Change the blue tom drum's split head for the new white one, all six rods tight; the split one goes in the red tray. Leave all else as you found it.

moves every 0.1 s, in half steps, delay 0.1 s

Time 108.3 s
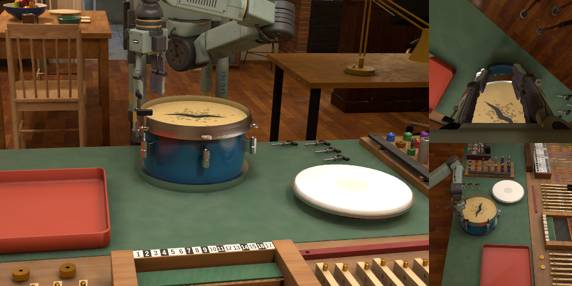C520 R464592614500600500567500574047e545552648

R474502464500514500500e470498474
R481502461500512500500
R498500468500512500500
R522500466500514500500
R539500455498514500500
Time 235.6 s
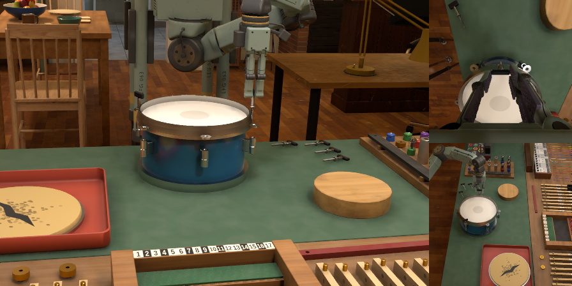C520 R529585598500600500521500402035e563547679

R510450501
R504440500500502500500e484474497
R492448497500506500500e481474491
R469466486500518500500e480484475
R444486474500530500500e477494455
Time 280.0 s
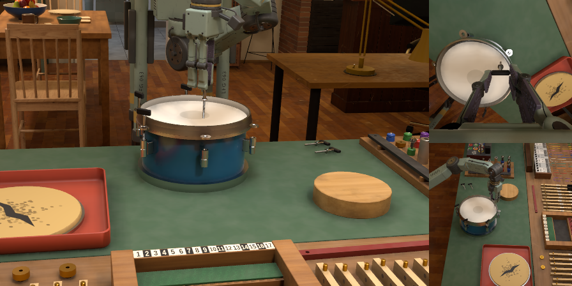C520 R501573562499600501454500411035e531545640

R505514460
R505524478
R503536492e510510501
R502534498
R500522500
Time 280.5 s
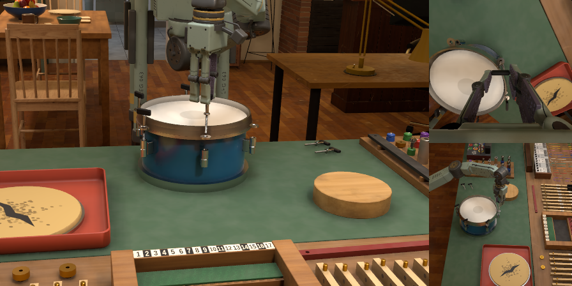C520 R503580556500600500454500411035e529548637

R498510500
hold
hold
R500518500
R500534500
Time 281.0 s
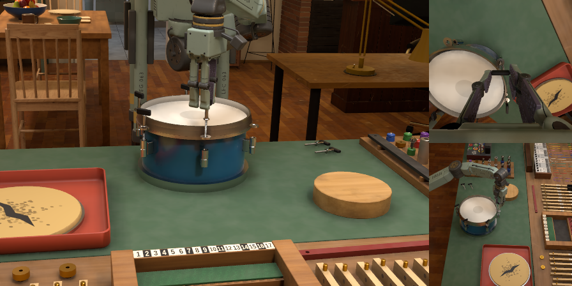C520 R502582556500600500454500411035e530550637

R500536500
R498526500
R500520502
R500518502500508500500
R502512500500544500500e506506502
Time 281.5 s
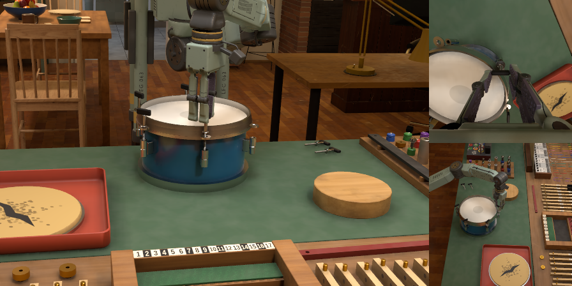C520 R502590556500600500452500412036e534553637

R502504502500584500500e504504500
R504502502500602500500
R504502502500602500500
R502502502500566500500
Re502498502
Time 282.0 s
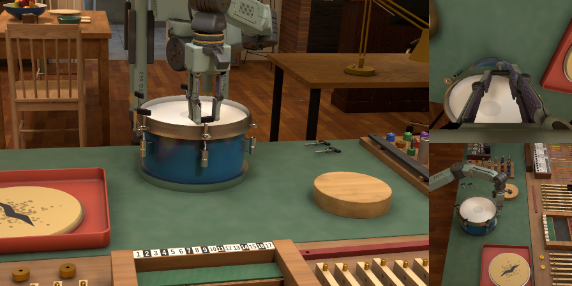C520 R503590557500600500405500468035e535556637

hold
hold
R500502500500500500513
hold
hold
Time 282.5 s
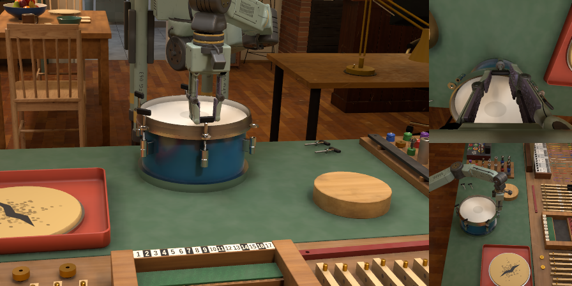C520 R503590557500600500405500470040e535555637

hold
R500500500
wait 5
R506508476
R507514453
R485514455
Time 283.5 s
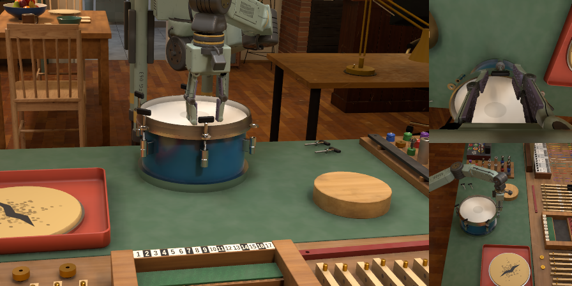C520 R504591554500600500405500470048e531556634

R462506470
R449500481
R451500487
R464500500e488494497
R477500520e515490511
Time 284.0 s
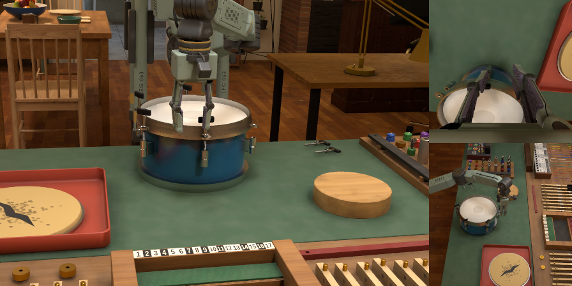C520 R494592547500600500405500470048e522557629

R487498543
R488500557
R501498546
R520498527
R539500513
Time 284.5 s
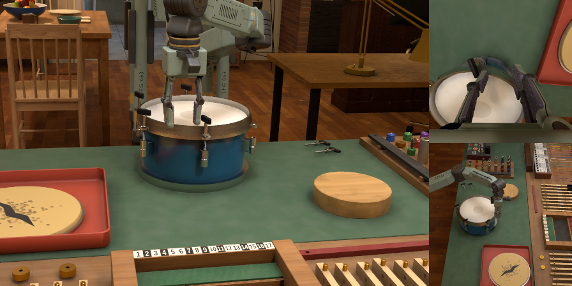C520 R492592558500600499405500470048e532556635

R549502509
R540502497e511498507
R525500480e490496495
R515500457e464500476
R514500441e448502465
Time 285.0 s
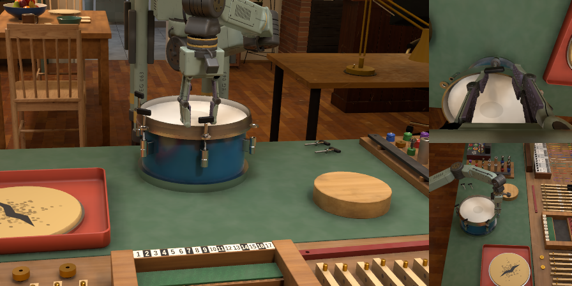C520 R500592556500600500405500470048e533556635

R499500454
R478500477
R459500487
R451500489
R458500503
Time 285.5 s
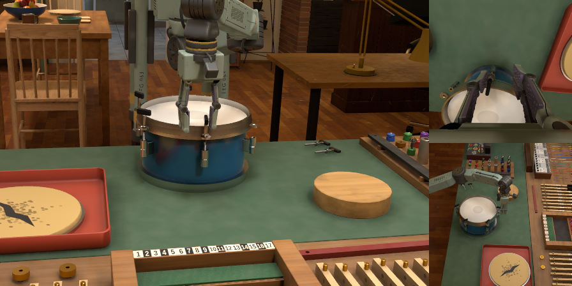C520 R497592548500600500405500470048e522557630

R475500520
R485500545e542494523
R488500559e552492531
R501498548
R520498523
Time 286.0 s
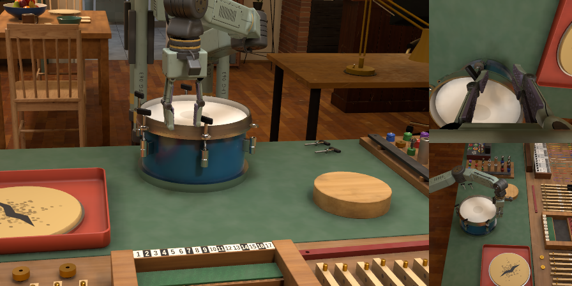C520 R491592557500600500405500470048e531556635

R539502511
R549500509
R542500497
R525500480
R515502457e464498476
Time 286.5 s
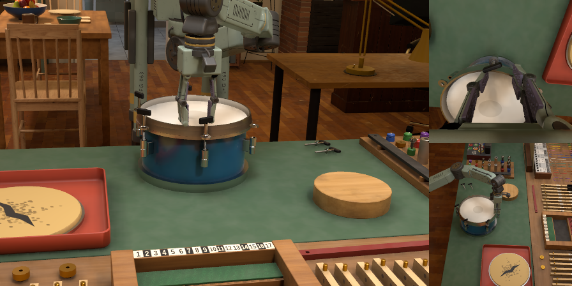C520 R500592558500600500405500470048e535557637

R514502443e448498467
R499502454
R478500475
R459500487
R451500491
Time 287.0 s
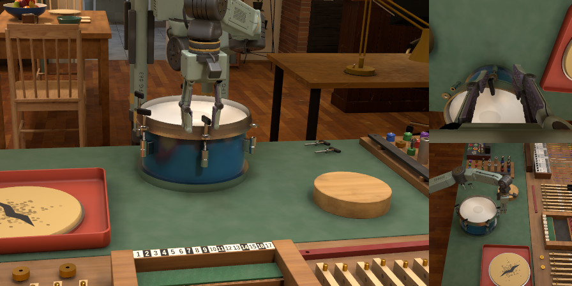C520 R499592548500600500405500469049e524557630

R458500503
R475500520
R485498543e539492521
R486498559e552490531
R501498548
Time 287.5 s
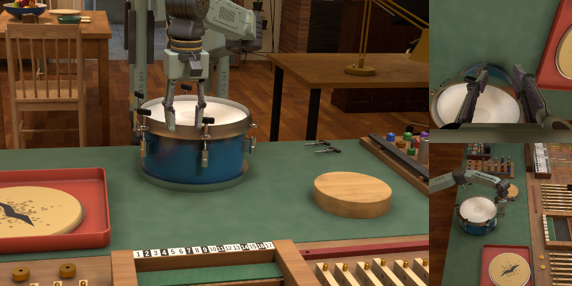C520 R491592553500600500405500470048e529556633

R522500525
R539502511
R547502509
R540500497
R525500486
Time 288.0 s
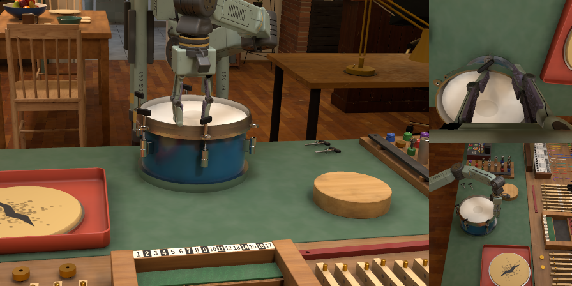C520 R498592559500600500405500470048e536557637

R509500485
hold
hold
hold
R506502470e473496484
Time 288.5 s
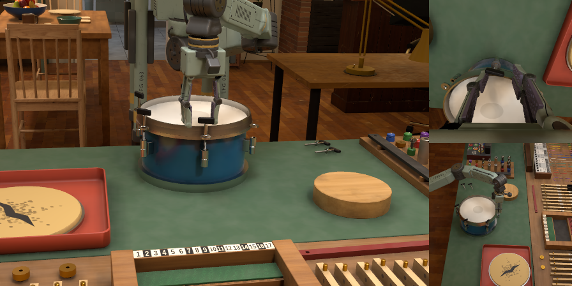C520 R500592557500600500405500470048e535557636

R510502445e450498471
R499500452
R480500475
R461498487
R453500491
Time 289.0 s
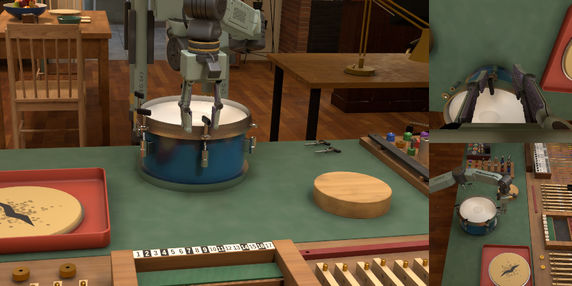C520 R499592548500600500405500469049e524557630

R458500503
R475500520
R485500543e539492521
R488500559
R501498548
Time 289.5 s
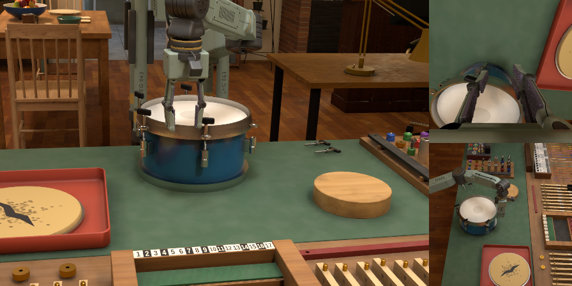C520 R491593553500600500405500470048e529556633

R520498525
R539500511
R547500509
R540500497
R525500484
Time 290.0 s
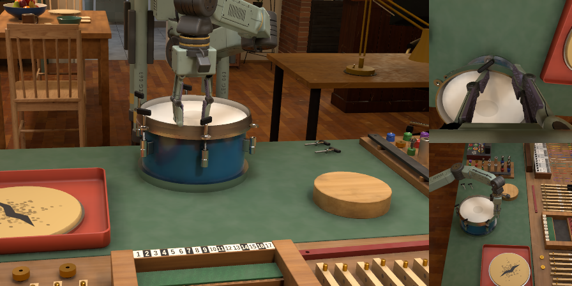C520 R498592559500600500405500470048e536557637

R517494485
R516484493e492486499
R512468499e492478505
R506458506500494500497e492476507
R514466523500480500500
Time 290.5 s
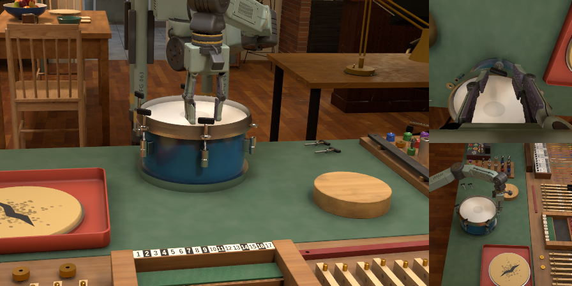C520 R502588557500600500405500469048e533554637

R531480542500462498500
R550492565500442498500
R559498580500426500500e577486577
R566500590500416502500e578482591
R568500592500416502500e568480596
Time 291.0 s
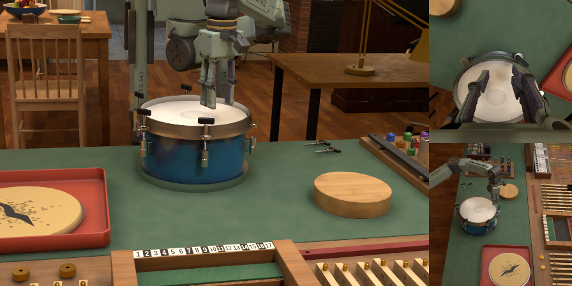C520 R513584572501600499430500429045e550550653

R568500592502416502500e561482598
R568500594502414500500e551480603
R568500594502414500500e543480603
R568500592502414502500e535480608
R570500592502416502500
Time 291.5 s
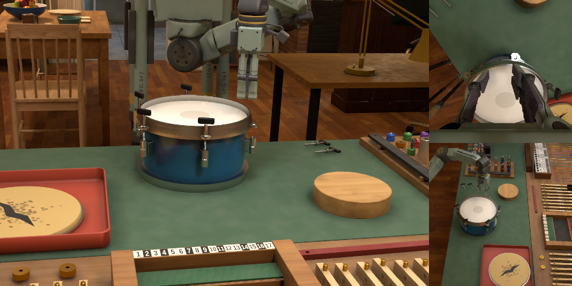C520 R531584596501600499499499400045e563545681

R572506589502420500500e531510598
R573516579500436500500e530528588
R581528569502454502500e523528583
R588542560502472502500e519528575
R588550550502486500500e516534563
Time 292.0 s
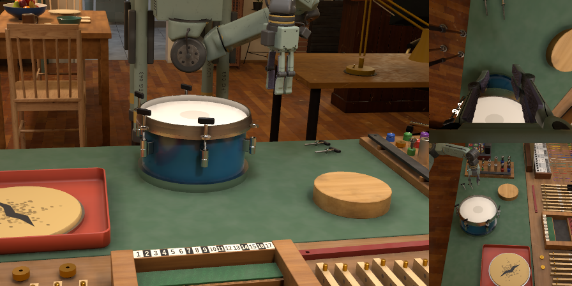C520 R551588617500600500554500416045e570550705

R587556542e514534555
R589558540e508526554
R591558542500498500500e505526550
R589556540e505530546
R587560540
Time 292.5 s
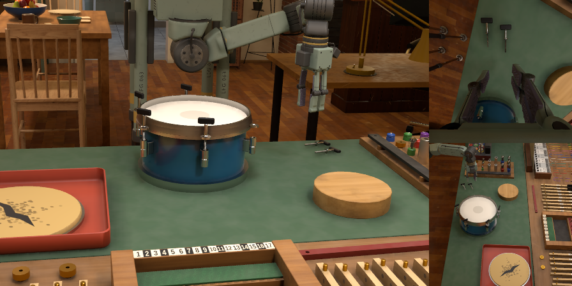C520 R574603628499600500558500418045e572558718

R579562537
R562574530500498498500
R541578519e505536518
R519564509
R506546502
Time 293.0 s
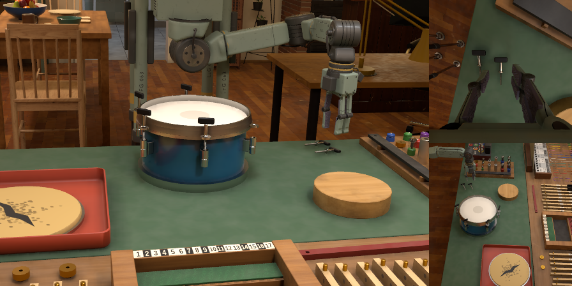C520 R590621636500600500558500419045e574569724

R500522498
hold
R500500500
hold
hold
hold
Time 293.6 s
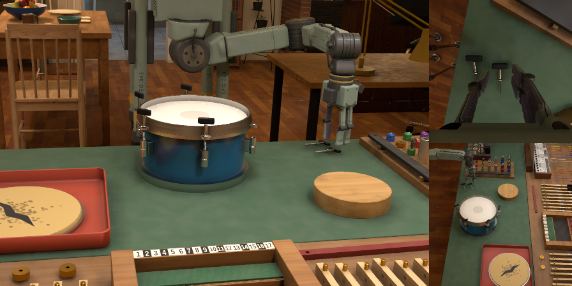C520 R591626636500600500558500419045e574570724

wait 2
R498516502
R498532502
R498536502500498500500
R500528500
R500516500
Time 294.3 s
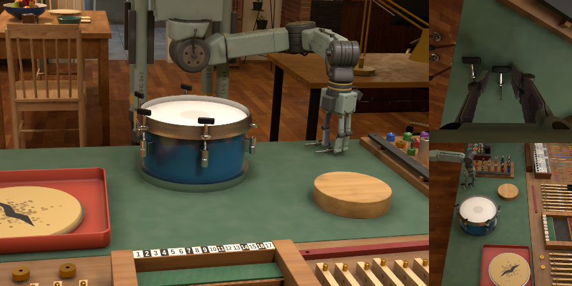C520 R590632636500600500559500419045e575574725

R500506500
hold
R500500500500500500487
hold
hold
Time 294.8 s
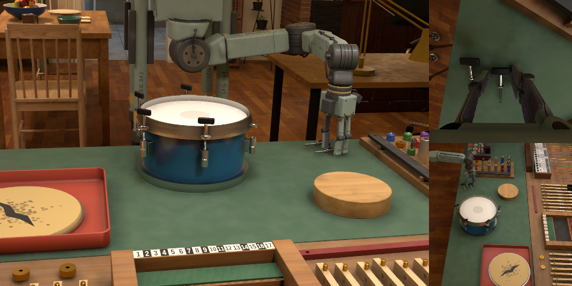C520 R590633636500600500559500419039e575574725

hold
R500496500e500492496
R498476498e498480496
R494454494500502500500e497472492
R481446483500508500500e499472482
